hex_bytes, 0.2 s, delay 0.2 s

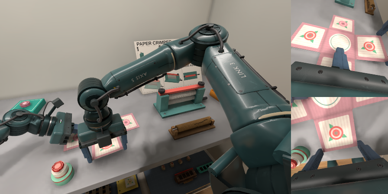R -118 361 239, 0 100 -2, 91 1 41, 97. L -214 379 341, 76 55 35, 41 1 -91, 0. Base. Camera 395, 0 55 84, 100 0 0

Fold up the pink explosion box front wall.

90E7FD71B8037B87FE25A800800800800800800FFF800800800
